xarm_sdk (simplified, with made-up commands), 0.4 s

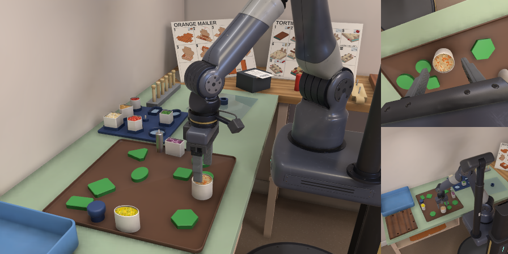R 319 296 84, 0 0 -100, -1 100 0, 70. Base. Camera 112 972 537, 30 -85 -44, -94 -33 0
arm.set_servo_cartesian([318.6, 295.8, 84.3, 179.8, -0.1, -179.4])
arm.set_gripper_position(540)
base.move(0.0, 0.0, 0.0)

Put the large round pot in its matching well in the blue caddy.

arm.set_servo_cartesian([319.5, 294.0, 81.4, 179.7, -0.2, -179.4])
